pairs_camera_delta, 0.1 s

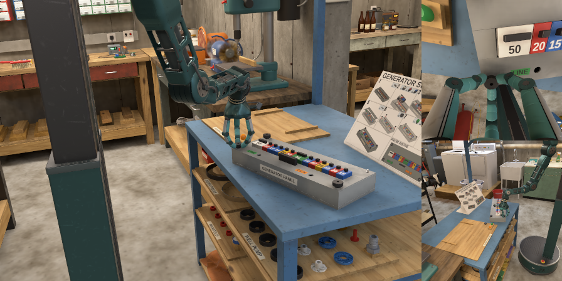R 95 10 1428, 5 97 24, 0 24 -97, 20, tips 0 -19 152, 16 9 152, -15 9 152. Base. Camera 576, -6 -94 -34

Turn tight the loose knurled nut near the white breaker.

position x=+0 y=-2 z=-1 rotation rx=+1.6 ry=+17.5 rz=+5.4 grip=-15 thumb thumb_x=+0 thumb_y=+20 thumb_z=-10 index index_x=-22 index_y=-13 index_z=-14 middle middle_x=+21 middle_y=-14 middle_z=-14 | base forward=+0 left=+0 turn_left=+0.0
